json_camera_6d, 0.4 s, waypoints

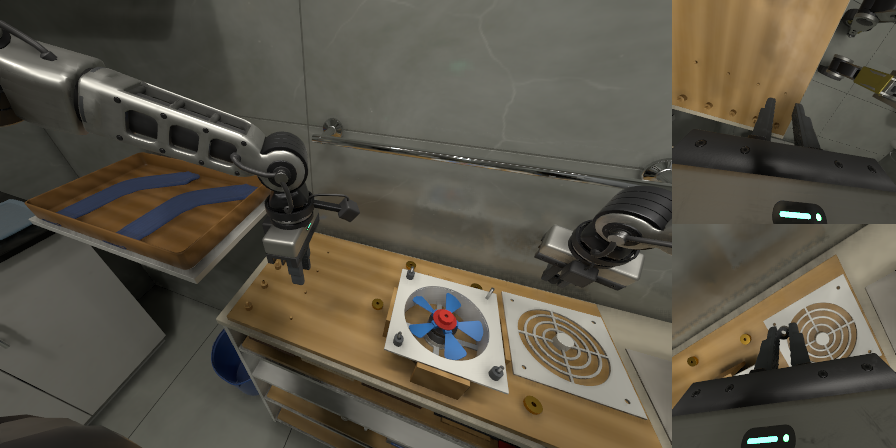R 414 101 483, 23 52 82, 79 40 -47, 14. L -62 83 457, 2 78 63, -23 62 -75, 24. Base. Camera 1323, 0 -77 -63
{"right": {"position": [0.414, 0.101, 0.483], "rotation": [0.573, -0.756, 0.316, 0.786, 0.398, -0.473], "gripper": 0.014}, "left": {"position": [-0.062, 0.083, 0.457], "rotation": [0.972, 0.129, -0.197, -0.235, 0.618, -0.750], "gripper": 0.024}, "base": [0.000, 0.000, 0.000]}

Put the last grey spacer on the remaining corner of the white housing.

{"right": {"position": [0.319, 0.101, 0.475], "rotation": [0.582, -0.733, 0.353, 0.785, 0.393, -0.479], "gripper": 0.012}, "left": {"position": [-0.080, 0.085, 0.453], "rotation": [0.972, 0.149, -0.181, -0.235, 0.613, -0.754], "gripper": 0.024}, "base": [0.000, 0.000, 0.000]}
